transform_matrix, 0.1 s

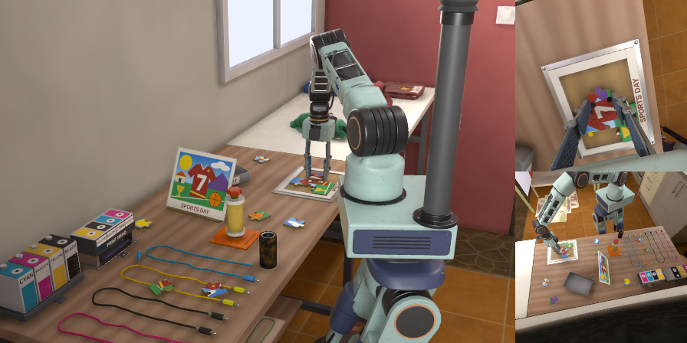R 127 -627 35, 1 0 -100, -93 36 -1, 47. Base. Camera 219 1253 795, 5 -93 -37, -100 -5 -1
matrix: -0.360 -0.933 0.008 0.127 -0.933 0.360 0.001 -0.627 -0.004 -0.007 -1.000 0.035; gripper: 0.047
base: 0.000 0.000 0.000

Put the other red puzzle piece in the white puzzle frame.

matrix: -0.360 -0.933 0.008 0.127 -0.933 0.360 0.001 -0.627 -0.004 -0.007 -1.000 0.029; gripper: 0.042
